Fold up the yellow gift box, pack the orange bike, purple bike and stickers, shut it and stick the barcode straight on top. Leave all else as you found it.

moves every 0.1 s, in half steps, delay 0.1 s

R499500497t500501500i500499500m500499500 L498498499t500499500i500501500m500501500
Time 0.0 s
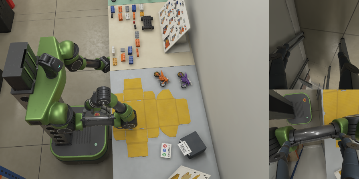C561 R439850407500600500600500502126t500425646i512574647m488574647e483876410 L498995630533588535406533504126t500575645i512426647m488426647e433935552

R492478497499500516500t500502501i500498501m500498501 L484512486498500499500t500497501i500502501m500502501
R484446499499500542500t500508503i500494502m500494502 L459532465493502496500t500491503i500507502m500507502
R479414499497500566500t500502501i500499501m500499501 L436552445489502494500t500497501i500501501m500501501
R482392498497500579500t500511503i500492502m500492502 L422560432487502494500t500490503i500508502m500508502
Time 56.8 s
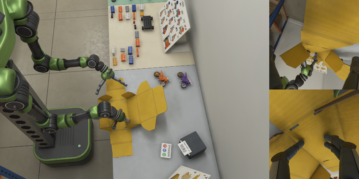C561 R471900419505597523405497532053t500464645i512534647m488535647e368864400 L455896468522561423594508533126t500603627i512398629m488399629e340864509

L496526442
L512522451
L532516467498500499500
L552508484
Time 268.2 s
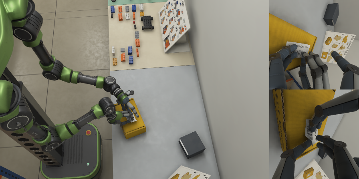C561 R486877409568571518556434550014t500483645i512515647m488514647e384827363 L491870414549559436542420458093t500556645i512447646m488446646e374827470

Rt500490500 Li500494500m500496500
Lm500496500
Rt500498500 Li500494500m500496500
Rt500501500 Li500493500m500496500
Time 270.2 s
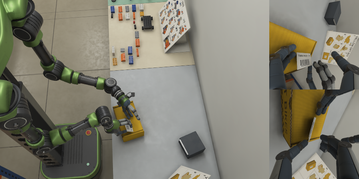C561 R483872391568571518556434550036t500472645i512526647m488526647e374827358 L493870410547565440545424453096t500556645i512444646m488442646e377827469

R507490441i500503500 L508508458511500510500m500502500
R505490441t500493500i500504500m500505500 L507508460511500510500
R505490441i500503500 L507508460511500510500i500492499m500501500
R505490441t500494499i500505500m500505500 L505508466508500507500i500493500
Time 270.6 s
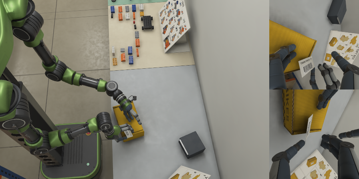C561 R484870383568571518555434551047t500465645i512529647m488530647e373827358 L494871405544571445549429448096t500556645i512443646m488444646e380827468

R507490441
R506492451m500502500 L498506487
R504494468t500500501 L498506493497500501500i500495500
Rt500501501
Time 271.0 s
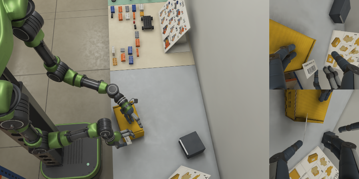C561 R485869374568571518556434550057t500459645i512534647m488534647e372827359 L495871401542575449551434445096t500556645i512442646m488444646e382826466

Rt500502501 Li500496500
Rt500503500
R498498499t500503500 Li500497501
Rt500503500
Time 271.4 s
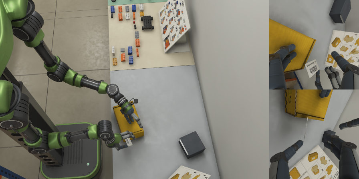C561 R485869372568571518556434550056t500461646i512534647m488534647e372827359 L495871401541575449551434445096t500556645i512442646m488444646e382826466

L490486505i500497501
Rt500502500 L480454523i500497500
L463430549494500498500
L444426580495500496500i500502499
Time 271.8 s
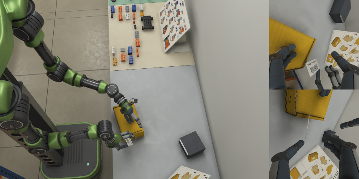C561 R486869372568571518556434550052t500464646i512534647m488534647e372827359 L494868402541575448551434445097t500556645i512441647m488444646e379827468

L428440602495500496500i500504500
L422450615495500496500
L420456614495500496500i500502500
L423460611
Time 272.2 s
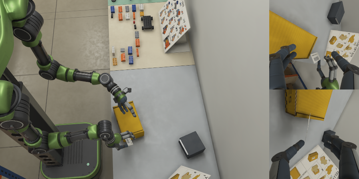C561 R485869372568571518556434550052t500465646i512534647m488534647e372827359 L484859415542573446550431447095t500556645i512444647m488444646e367827471

L436466590497500497500
Rt500499500 L456478561
L476488534
hold
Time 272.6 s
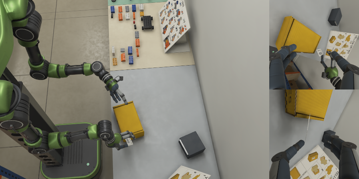C561 R485869372568571518556434550052t500464646i512534647m488534647e372827359 L473853431544571445549429449095t500556645i512445647m488444646e354825470

hold
hold
hold
hold
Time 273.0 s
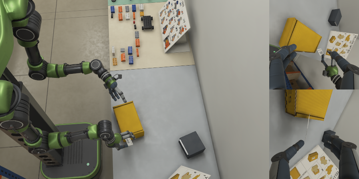C561 R485869372568571517556434550053t500464646i512534647m488534647e372827359 L473853432544571445549429449095t500556645i512445647m488444646e353825469

hold
R497484514497500497500
R499470527494502494500
R498464544489502488500
R499470552485502487500
R499478561484502484500
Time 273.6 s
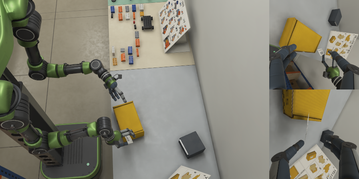C561 R485865377571569514554434553053t500464646i512534647m488534647e372827358 L473853432544571445549429449095t500556645i512445647m488444646e353825469

R499486565484502484500
R499492567482502484500
R499496567482502484500 L501500498
R499498567482502484500 L510504489496502499500
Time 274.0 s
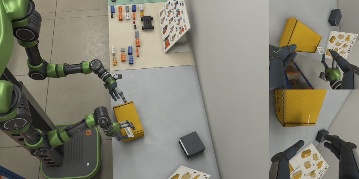C561 R486863387577564507549435558053t500464646i512534647m488534647e374827358 L473853432544571445549429449095t500556645i512445647m488444646e353825469

R499502567482502484500 L522510480495504496500
R499504567482502484500 L532514473491506495500
R499508565484502486500 L535516470492506493500
R499510561484502486500 L535514470492506493500
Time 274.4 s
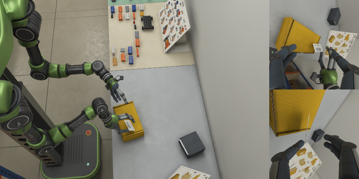C561 R486863396582558501544436563053t500464646i512534647m488534647e377827359 L476854430544569442547428449095t500556645i512445647m488444646e357826470

R498508556485502487500 L530514472493504496500
R496506543489502490500 L524510479495504496500
R499504529492500493500 L516506484
hold
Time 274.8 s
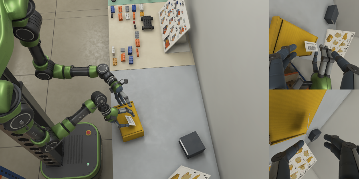C561 R486864405586551495541439568053t500464646i512534647m488534647e381827362 L481857426544565438544424451095t500556645i512445647m488444646e363827470

hold
hold
hold
hold
